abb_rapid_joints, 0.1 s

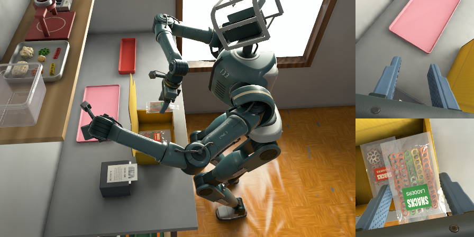R joints 104 8 -88 111 -95 93 102, 371 48 159, 34 0 -94, 2 -100 0, 67. L joints 95 45 -74 63 -64 81 -49, 608 242 246, 24 -62 -75, -93 -36 0, 38. Torso joints 306. Base. Camera 373 991 1117, -5 -67 -74, -100 7 0
T_ROB_R: MoveAbsJ [104.3,7.5,-88.2,110.9,-95.2,92.8,102.2], vmax, fine, tool0;
T_ROB_R: g_MoveTo 66.7;
T_ROB_L: MoveAbsJ [94.7,45.3,-73.8,63.1,-64.2,81.5,-48.8], vmax, fine, tool0;
T_ROB_L: g_MoveTo 38.2;
Set_torso [305.9];
Set_base [0.0,0.0,0.0];

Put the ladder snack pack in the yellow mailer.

T_ROB_R: MoveAbsJ [102.4,0.2,-90.2,102.1,-97.9,90.8,100.8], vmax, fine, tool0;
T_ROB_R: g_MoveTo 64.6;
Set_base [-0.1,0.0,0.0];
